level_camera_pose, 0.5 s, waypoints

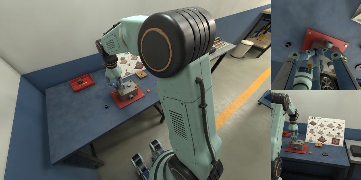R -116 459 434, 5 100 -2, 92 -4 38, 6, tips 0 -12 145, 10 5 145, -9 7 145. Camera 554, 0 76 65, 100 0 0
R471615359505600498592496538006t500500500i500500500m500500500

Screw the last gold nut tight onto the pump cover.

R471615358505600498579495439015t500523486i474487481m524483480
